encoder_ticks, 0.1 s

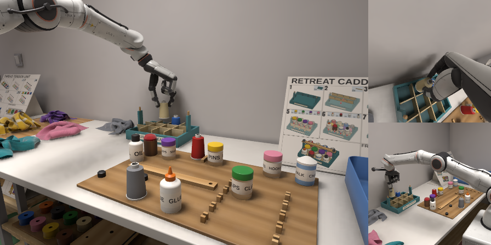R joints -1 63 37 -51 69 43, 907 -79 142, -1 0 -100, 65 -76 -1, 18, tips 21 38 176, 22 92 178, 10 64 89, -14 60 80, -31 59 73. Torso joints 511. Base. Camera -17 -573 298, 89 38 -23, 39 -92 -1
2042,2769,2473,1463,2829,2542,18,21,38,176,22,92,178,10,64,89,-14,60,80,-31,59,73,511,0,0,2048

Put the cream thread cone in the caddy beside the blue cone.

2044,2768,2486,1467,2810,2557,3,23,56,172,24,75,173,10,64,89,-14,60,79,-30,59,73,511,0,0,2048
